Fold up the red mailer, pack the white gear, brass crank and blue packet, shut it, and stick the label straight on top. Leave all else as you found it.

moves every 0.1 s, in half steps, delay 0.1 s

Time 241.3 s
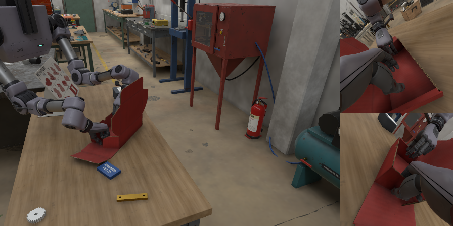C527 R420661490516599505547487587000t515539624i521550625m505553625r488544556l475530570e334616503 L437649530499600497533503594044t515483624i523424625m505424625r489460566l473463559e374609580

L499540503
L499538503
L499538503
L499540503
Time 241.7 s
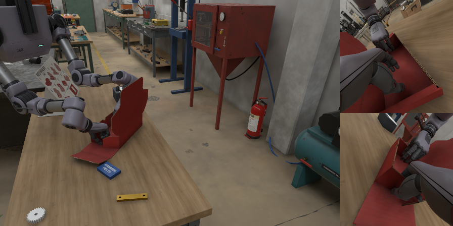C527 R420661490516599505547487587000t515539624i521550625m505553625r488544556l475530570e334616503 L437657530499600497533503594044t515483624i523424625m505424625r489460566l473463559e374610581

L498538501
L498530501
L499524503
L496528502
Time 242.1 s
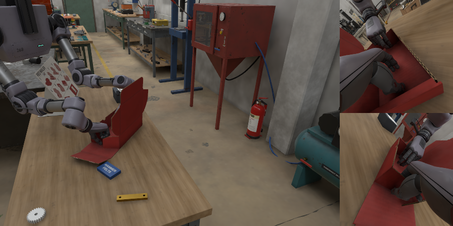C527 R420661490516599505547487587000t515539624i521550625m505553625r488544556l475530570e334616503 L438662530500600497533503594044t517482624i523424625m505424625r489460566l473463559e375609581

L493534503t497500500
L491534504t495501501
hold
Lt493500501
hold
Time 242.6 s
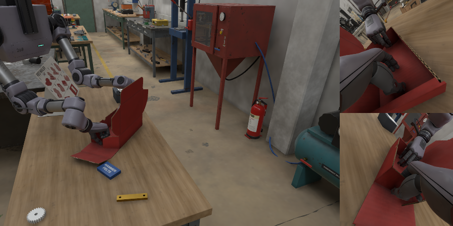C527 R421661490516599505547488587000t515539624i521550626m505553625r488544556l475530570e334616503 L438662529500600499533501595044t519482624i523424625m505424625r489460566l473463559e375609580

Rt503525490i499487495m500487493 Lt492501501
R495512503t501509497i500496498m500496498 Lt491501501i500499500
R495510503t500499500i500501500m500501500 Lt490501501
R494506501 Lt489501501
R494504501i500501500
R495498498t500499500i500504501m500501500 Lt489502501
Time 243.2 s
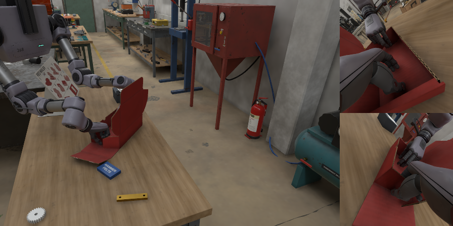C527 R421661490517598505547487587001t515537625i521550626m505555625r488543556l475530570e334616503 L438662530500600499532501595043t518481624i523423625m505423625r489460566l473463559e375609580

R493486499t500498500i501508501m500503500r500499502l500502496 Lt488503501
R492462497t500494500i501514499m500507500r500496504l499503494
R494440496t500491499i502515498m500510500r500497507l499504493 Lt488503500
R496430495t500490500i501514499m500511500r500498506l499504494
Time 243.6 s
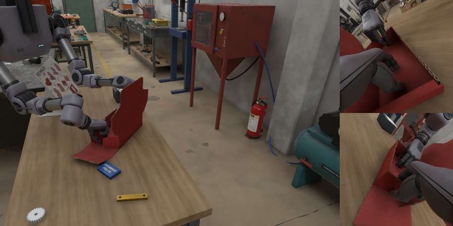C527 R420654490517598505547487587015t515531624i522561625m505561625r489540560l474534564e333616503 L438662530500600500532500595043t516481625i523423625m505424625r489460566l473463559e374609580

R497430493501498497500t500491500i501510500m500509500r500500505 Lt488504499
R499452470505498487500t500496500l500502498
R502476444508496474500
R504498428512494464500r500500501l500501499
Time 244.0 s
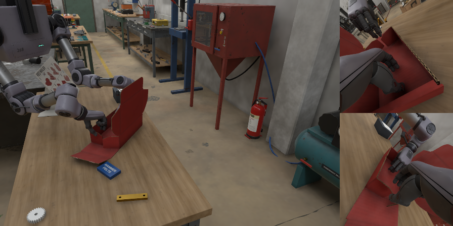C527 R420644484527596507544481588032t515524624i523571625m505570625r489540565l473537560e331616496 L438662530500600500532500595044t516482624i523423625m505424625r489460566l473463559e374609580

R504510428514492458500 Lt488504500
R502526435513494461500
R503538445510496469500 Lt487504500
R503550470505498482500
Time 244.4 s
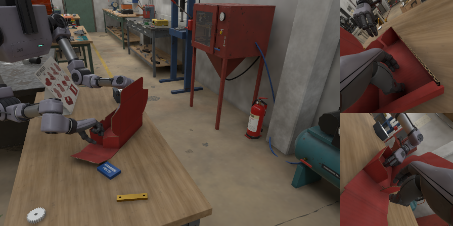C527 R422648471550585517533464587032t515523624i523571625m505570625r489540566l473537559e324615481 L437662530500600500532500595044t516482624i523423625m505424625r489460566l473463559e374609580

R503552492 Lm500499500
R499538503
R499514503
hold
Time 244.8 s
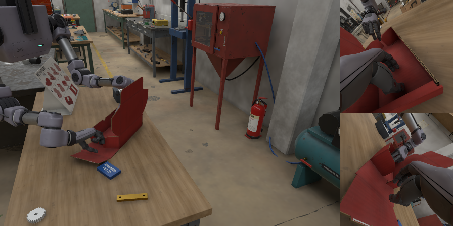C527 R422655470552583517531462587032t515523624i523571625m505570625r489540566l473537559e324614480 L437662530500600500532500595044t515482624i523423625m505423625r489460566l473463559e374609580

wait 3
R499500498
R501500497
Lt487505499
hold
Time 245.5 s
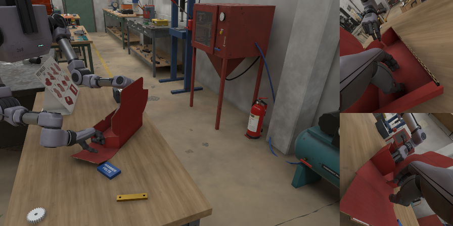C527 R423655470552584517531463587032t515523624i523571625m505570625r489540566l473537559e325614480 L437662530500600500532500595044t515482624i523423625m505423625r489460566l473463559e374609580

Li500501500
Lt493503500
R502500508t500496500i500504500m500504500 Lt498494500i500503500m500503500r500500499l500500499
R507500519t500492500i501507500m500507500 Lt500487499i500506500m500506499r500500497l500500498
R510502526t500490500i501510500m500510500 Lt500484498i499508499m500507498l500500497
